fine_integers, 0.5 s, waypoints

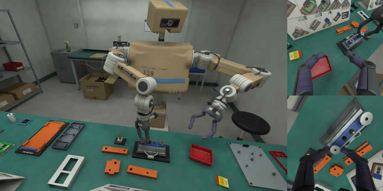R 432 -46 95, 0 0 -100, 77 64 0, 31, tips 0 -24 146, 0 23 146. L 413 220 172, 46 -55 -70, -55 -79 26, 58, tips 0 38 146, 0 -37 147. Base. Camera 903 9 641, -85 -10 -51, -14 99 3
43167,-4609,9488,13395,28410,-18,3074,0,-2408,14574,0,2326,14643,41275,21963,17183,24648,-6385,8633,5767,0,3774,14628,0,-3653,14670,0,0,0

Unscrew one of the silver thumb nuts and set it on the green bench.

43198,-4624,9511,19126,24943,92,3091,0,-2361,14571,0,2337,14638,41284,21952,17154,24650,-6385,8625,5772,0,3754,14650,0,-3690,14674,-4,0,1
